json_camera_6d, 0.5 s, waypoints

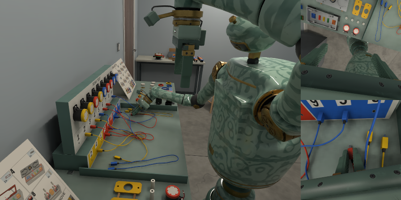R -116 90 1366, -72 69 12, -21 -38 90, 12. L 79 -63 505, -3 92 38, 0 -38 93, 110. Base. Camera 620, 4 -93 -38
{"right": {"position": [-0.116, 0.090, 1.366], "rotation": [-0.664, -0.622, -0.416, -0.209, -0.379, 0.901], "gripper": 0.012}, "left": {"position": [0.079, -0.063, 0.505], "rotation": [-0.999, -0.031, -0.016, -0.004, -0.379, 0.925], "gripper": 0.110}, "base": [0.000, 0.000, 0.000]}

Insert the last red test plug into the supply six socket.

{"right": {"position": [-0.110, 0.041, 1.335], "rotation": [-0.664, -0.621, -0.415, -0.209, -0.379, 0.901], "gripper": 0.000}, "left": {"position": [0.079, -0.063, 0.504], "rotation": [-0.999, -0.031, -0.017, -0.004, -0.379, 0.925], "gripper": 0.110}, "base": [0.000, 0.000, 0.001]}
